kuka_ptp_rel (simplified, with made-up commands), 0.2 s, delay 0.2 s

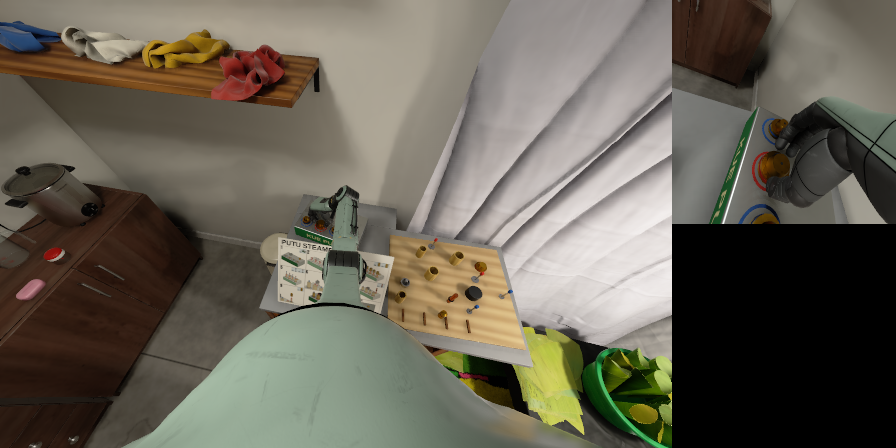R joints 8 39 45 35 -66 -68, 757 40 893, 0 0 -100, 65 76 0, 41, tips 19 26 149, 31 86 150, 8 86 150, -13 48 80. Torso joints 774. Base. Camera 104 29 1747, 59 -6 -80, -7 -100 2

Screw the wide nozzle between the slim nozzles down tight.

PTP_REL {A1 0.01, A2 0.21, A3 -0.48, A4 0.08, A5 0.19, A6 -0.45}
GRIP(40.8)
